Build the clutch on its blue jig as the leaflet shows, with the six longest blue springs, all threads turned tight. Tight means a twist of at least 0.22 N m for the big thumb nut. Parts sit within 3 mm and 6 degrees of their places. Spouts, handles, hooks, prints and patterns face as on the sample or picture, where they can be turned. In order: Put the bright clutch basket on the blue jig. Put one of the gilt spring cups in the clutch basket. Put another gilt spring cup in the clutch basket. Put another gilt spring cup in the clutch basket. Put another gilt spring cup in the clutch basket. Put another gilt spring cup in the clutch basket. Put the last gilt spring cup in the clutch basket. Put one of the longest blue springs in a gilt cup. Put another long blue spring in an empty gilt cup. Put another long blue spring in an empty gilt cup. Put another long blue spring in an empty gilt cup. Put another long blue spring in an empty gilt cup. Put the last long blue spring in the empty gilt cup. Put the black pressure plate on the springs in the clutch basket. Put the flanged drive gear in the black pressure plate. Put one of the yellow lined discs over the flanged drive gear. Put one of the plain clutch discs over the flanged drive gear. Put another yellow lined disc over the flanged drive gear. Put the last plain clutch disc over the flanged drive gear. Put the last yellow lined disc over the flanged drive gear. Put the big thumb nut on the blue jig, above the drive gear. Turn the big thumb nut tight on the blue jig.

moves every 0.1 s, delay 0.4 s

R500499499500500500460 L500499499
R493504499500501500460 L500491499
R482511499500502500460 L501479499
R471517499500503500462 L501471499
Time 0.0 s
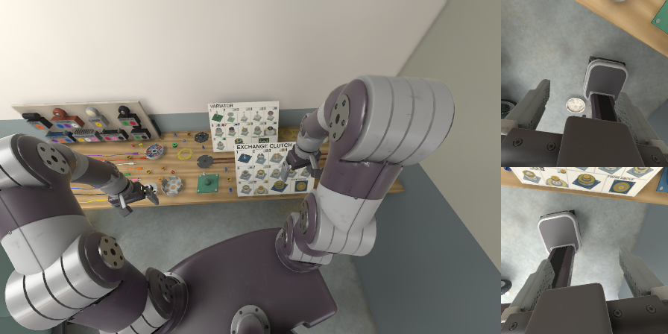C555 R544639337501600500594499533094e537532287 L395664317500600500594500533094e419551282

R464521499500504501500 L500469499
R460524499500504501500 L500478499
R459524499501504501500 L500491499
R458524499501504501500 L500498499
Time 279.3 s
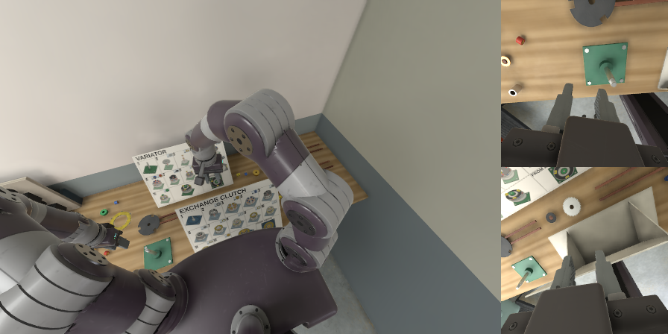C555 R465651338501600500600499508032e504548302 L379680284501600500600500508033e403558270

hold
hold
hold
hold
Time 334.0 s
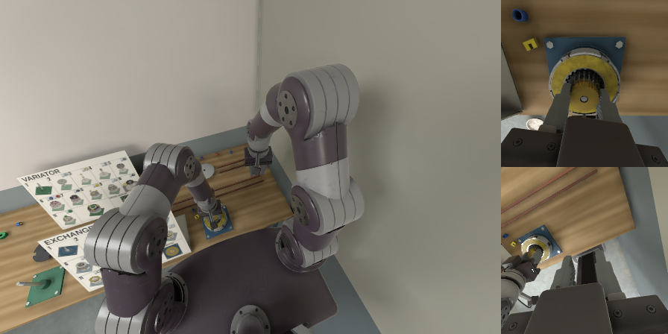C555 R507650346500600500600500508032e524538303 L458706321500600500600500508038e456580307

L500499499500548499500
L500499499500538500500
L500499499500527500500
L500499499500523500500
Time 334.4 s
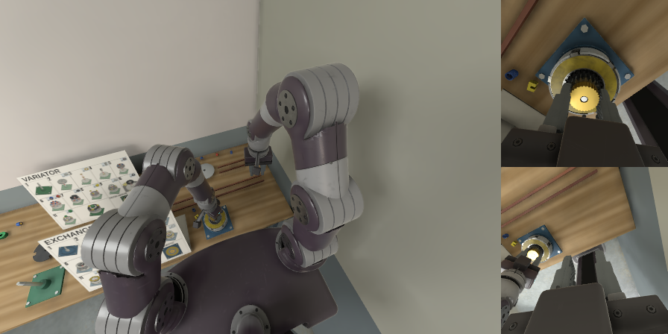C555 R507650346500600500600500508032e524538303 L458706321500600500570500428038e456581306

L500499499500522500500
L500499499500521500500
L500499499500522500500
L500499499500522500500
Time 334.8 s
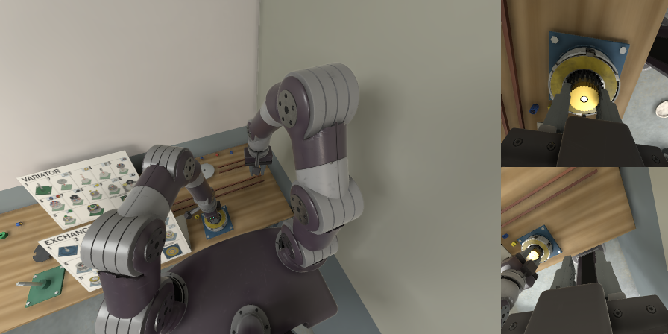C555 R507650346500600500600500508032e524538303 L458706321500600500528500404038e456581306

L500499499500521499500
Re500499500 L500499499500521499500e499501496
L500499499500522500500
L500499499501522500500
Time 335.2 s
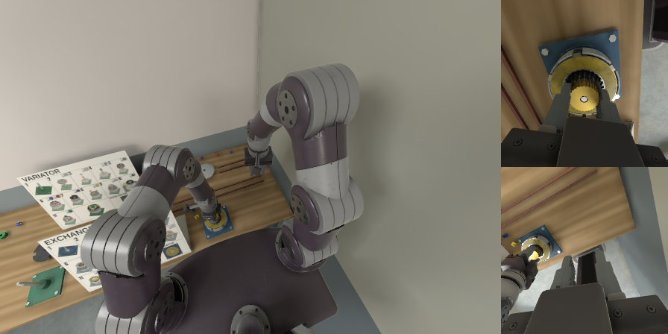C555 R507650346500600500600500508032e524538303 L458706321500600500490500401038e456581306

L500499499501522500500
L500499499500498500500
hold
hold
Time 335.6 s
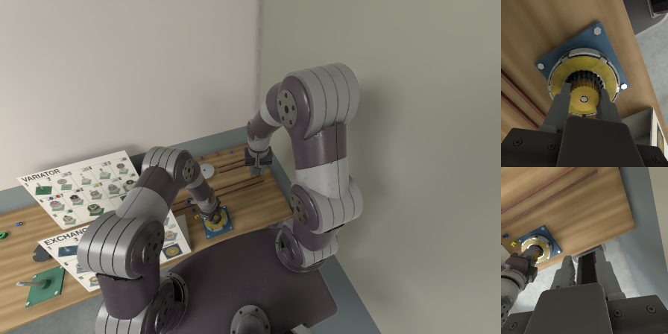C555 R507650346500600500600500508032e524538303 L458706321500600500459500409038e456581305

hold
hold
L500499499500499500524
hold
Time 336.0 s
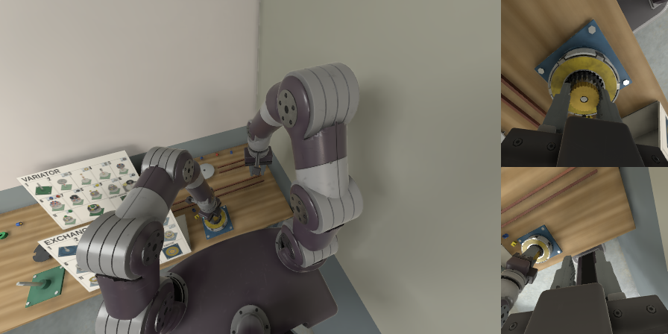C555 R507650346500600500600500508032e524538303 L458706321501600500456501410038e456581305

hold
hold
hold
L500494499
L500487499
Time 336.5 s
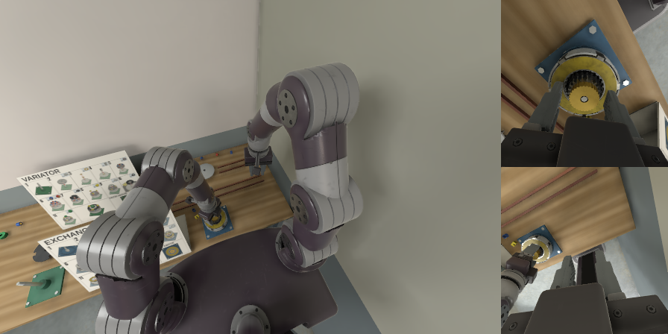C555 R507650346500600500600500508032e524538303 L458706321501600500456500410062e455581305

L499481497
L499478493
L498475485
L496473476
L496476474
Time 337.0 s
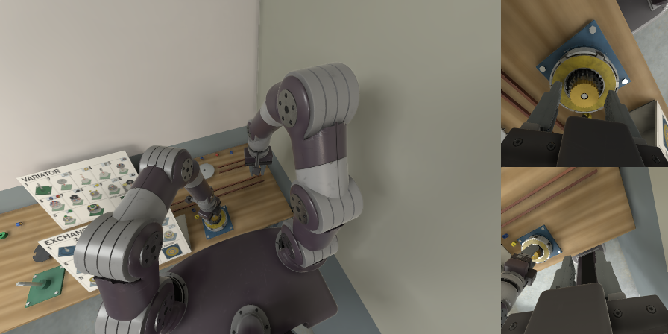C555 R507650346500600500600500508032e524538303 L458704321501600500457501410062e455579304

L497481476
L498489484
hold
hold
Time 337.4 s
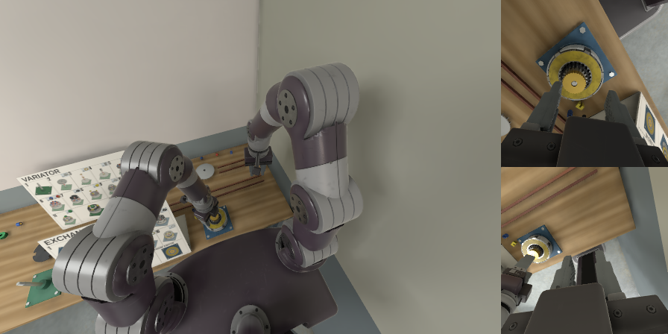C555 R507650346500600500600500508032e524538303 L457693315501600501457501410062e454568297

hold
hold
hold
hold
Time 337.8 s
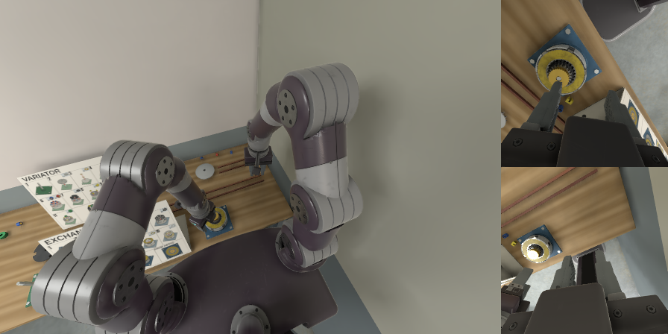C555 R507649346500600500600500508032e524538304 L456688309501600501457501410062e454562292

hold
hold
hold
hold
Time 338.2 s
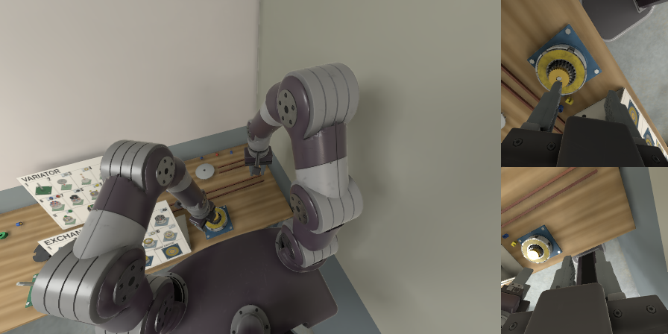C555 R507650346500600500600500508032e524538303 L456688309500600500457500410062e454563292

hold
hold
hold
hold
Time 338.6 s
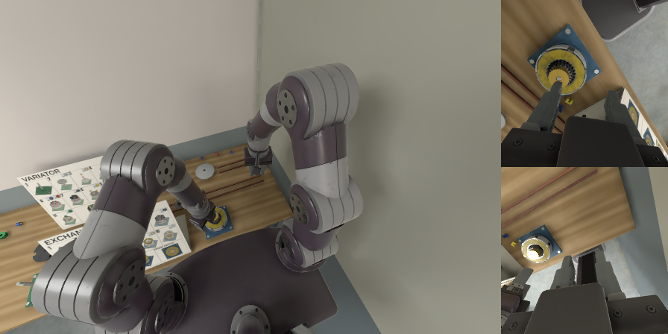C555 R507650346500600500600500508032e524538304 L456688309500600500457500410062e454563292

hold
hold
hold
hold
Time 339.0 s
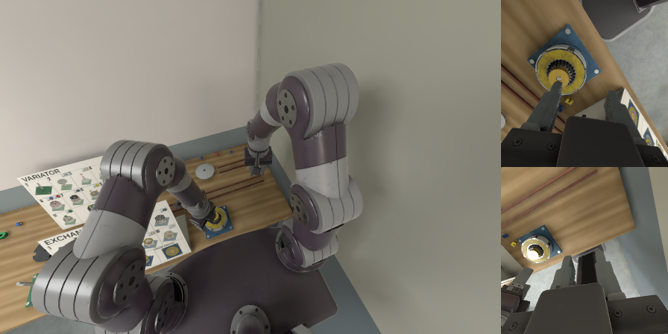C555 R507650346500600500600500508032e524538304 L456688309500600500457500410062e454563292

done
